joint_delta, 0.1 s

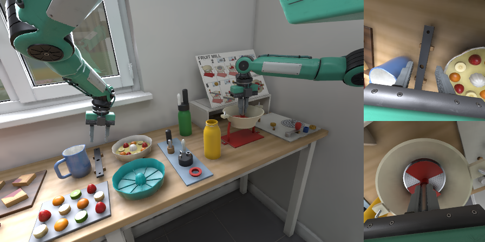R joints 29 18 -50 90 34 -96 53, 533 -96 146, 0 0 -100, -10 -99 0, 11. L joints 56 46 -87 53 -114 65 -152, 620 563 102, -6 30 -95, 20 -93 -30, 46. Torso joints 900. Base. Camera -135 365 440, 90 -22 -39, -27 -96 -8

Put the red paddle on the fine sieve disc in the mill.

R501499500499500499500523 B500500500
